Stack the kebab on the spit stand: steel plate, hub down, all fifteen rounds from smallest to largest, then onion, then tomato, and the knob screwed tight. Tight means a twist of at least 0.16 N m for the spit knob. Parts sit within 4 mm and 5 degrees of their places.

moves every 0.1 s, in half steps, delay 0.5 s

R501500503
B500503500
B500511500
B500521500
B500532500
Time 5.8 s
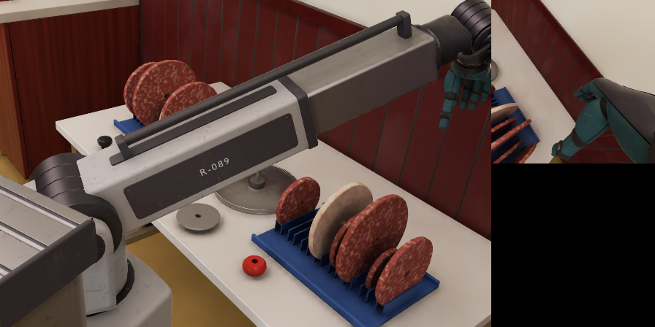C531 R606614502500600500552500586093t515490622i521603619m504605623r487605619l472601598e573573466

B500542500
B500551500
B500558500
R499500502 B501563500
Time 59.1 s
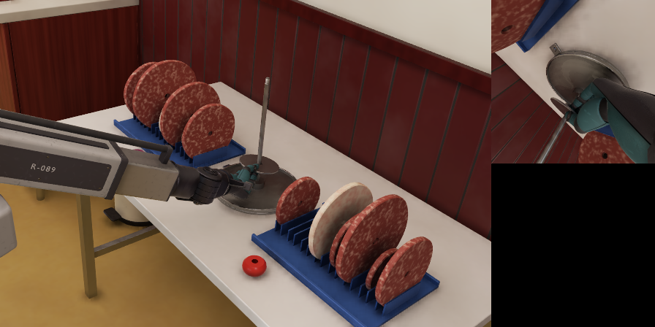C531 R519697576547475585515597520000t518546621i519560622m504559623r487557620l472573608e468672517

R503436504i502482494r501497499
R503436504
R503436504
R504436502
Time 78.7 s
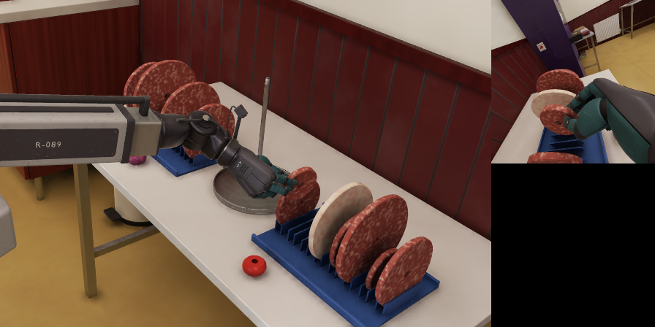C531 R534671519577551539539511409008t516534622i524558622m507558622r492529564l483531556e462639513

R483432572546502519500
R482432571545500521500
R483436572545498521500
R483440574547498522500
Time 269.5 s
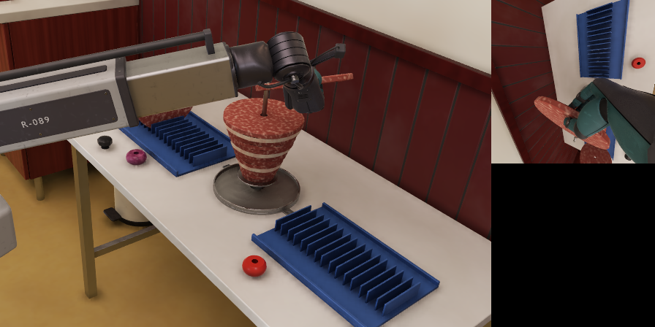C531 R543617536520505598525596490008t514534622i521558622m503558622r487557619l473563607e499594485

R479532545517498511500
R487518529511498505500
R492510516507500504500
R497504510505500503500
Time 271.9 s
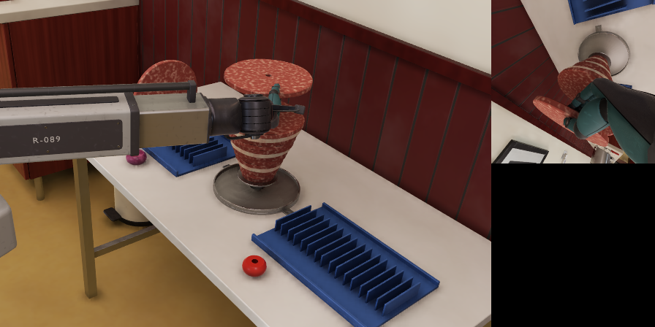C531 R527639564520470593505596529009t515534623i522558622m506558622r487558619l473564607e488626501

R502516501489500504500
R501508503496500503500
R499502502499500502500
hold
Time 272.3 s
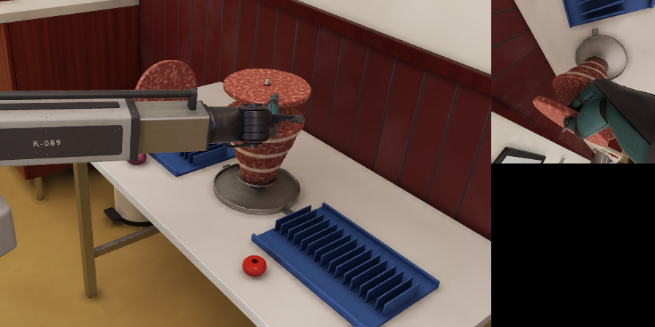C531 R527646564520474595504597525009t515534623i522558622m506558622r487558619l473564607e488630501

hold
R500502496490500502500t503529486i499490497m499490496
R499506493480500503500t501510497i499497499m500497499r500499500
R498510490474500507500t500499500i500501500m501500500r500501500
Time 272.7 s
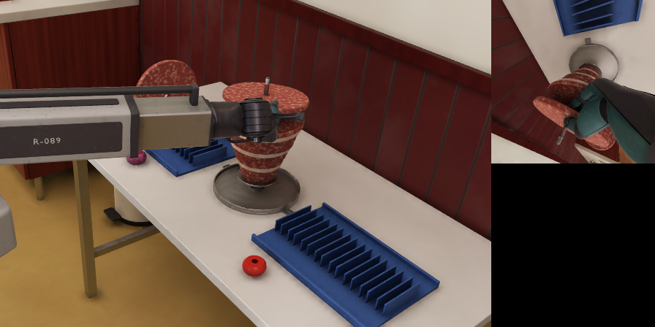C531 R527650564520484597502599516009t515534623i522558622m506558622r487558619l473564607e489628503

R499514488471500508500m501501500l500501500
R500514487468500506500t500499499r500501500l500502500
R498512486468500506500i500501500m500500499l500502500
R497508485477500506500t500497500i500502501m500502499r500502499l500504500
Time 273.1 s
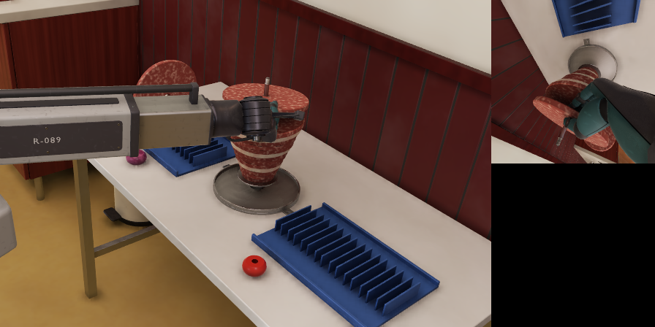C531 R526650564520486597502599514009t515534623i522558622m506558622r487558619l473564607e489627503

R496506482487500504500t500494500i500506501m500506499r500505499l500507500
R496508478t500493500i499511500m499511499r501506499l500507500
R496508478t500495500i499510500m499510499r501508499
R496508478t500498500i499508499m498508499l500504500
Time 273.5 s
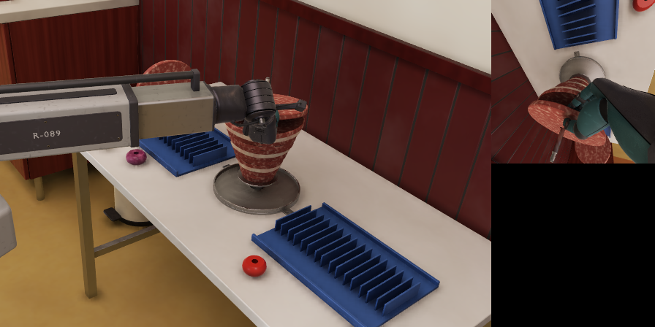C531 R526654562520509598497600491013t515533623i522560622m506561623r487561620l473564607e490621506

R495510479i499501499m498503500r501502499l500502500
R496508478t500501500i500497500l500500501
R491502478498498499500i500495500m500496501r500497500l500498500
R469484482494496495500m500495501l500497500
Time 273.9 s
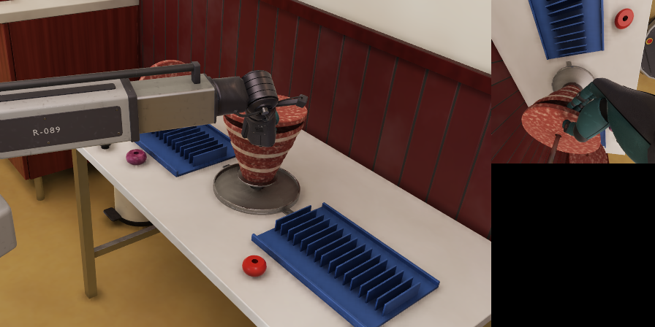C531 R525656557520521596495598480025t515528622i522567623m506568623r487568620l473571607e490618506

R446466495487492491500m500495501
R429456525480488486500m500497500
R426458557477488484500l500499500
R428468580473488482500
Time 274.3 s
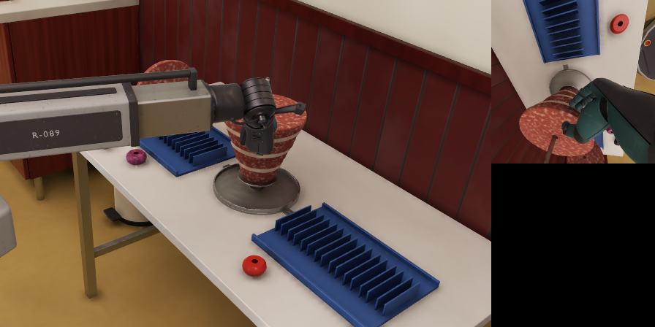C531 R524658553520521596494598480033t515526622i521572623m504575622r488573619l473574608e489620502

R432480591473486482500
R436492595475488483500
R439498599478488482500
R440502600478488482500
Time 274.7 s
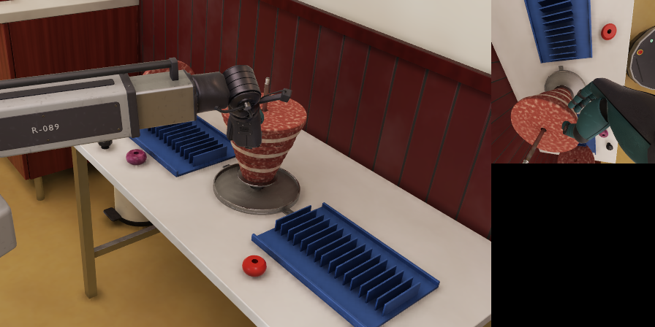C531 R514652552516528595502596471027t515526622i521569623m504569623r488570619l473571608e479613503

R441506598477488484500
R439508599475490483500
R437508598475490483500
R436508595476490481500
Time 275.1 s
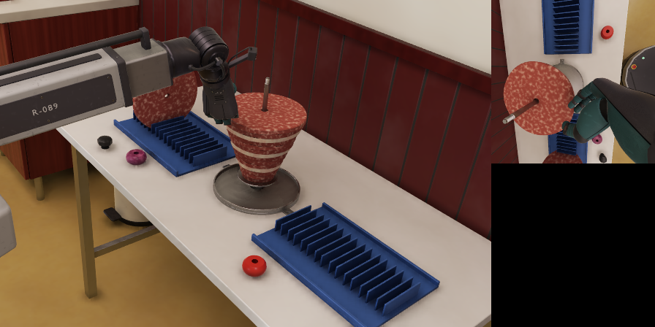C531 R499648569513544589518587455027t515527622i521569623m504569623r488570619l473571608e464606523

R438510596478490482500
R436510595478492482500
R436510595479492480500
R434512594477492479500
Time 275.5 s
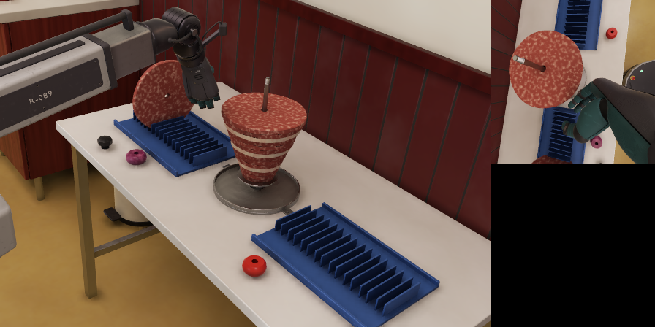C531 R486649589512557581533575443027t515527622i521569623m504569623r488570619l473571608e451605545

R437512594479492480500
R435512593479492480500
R435512593479492480500
R435512593480494478500
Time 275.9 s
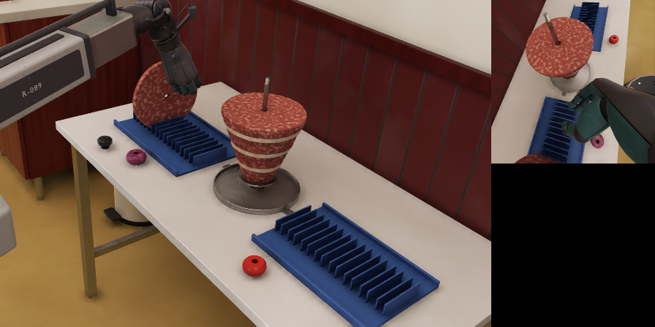C531 R473651609516568571546559434027t515527622i521569623m504569623r488570619l473571608e437606569

R436512591480494478500
R442510578480494481500
R454508564485496486500
R468506545489496490500
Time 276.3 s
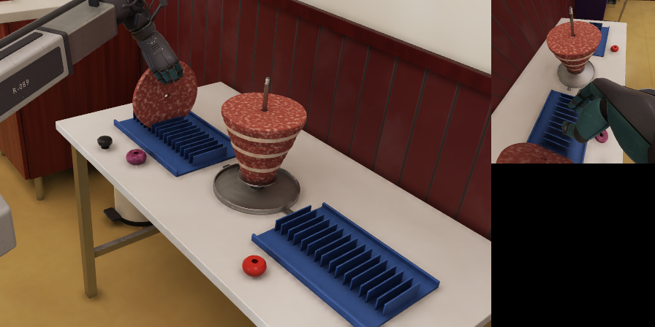C531 R459654628523576561558539428027t515527622i521569623m504569623r488570619l473571608e420609593

R480502530494498495500
R493502514497498496500
R498500504
hold
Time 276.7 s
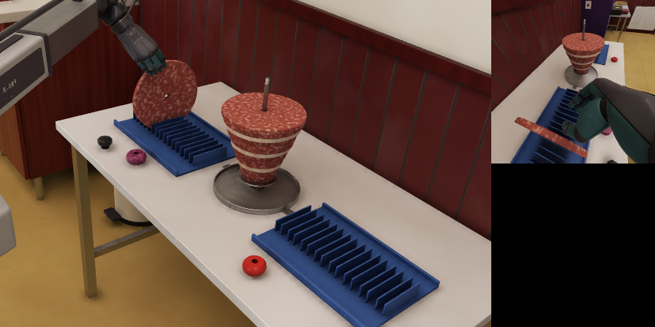C531 R447656644532580551565521427027t515527622i521569623m504569623r488570619l473571608e404614615

hold
hold
hold
R504500500
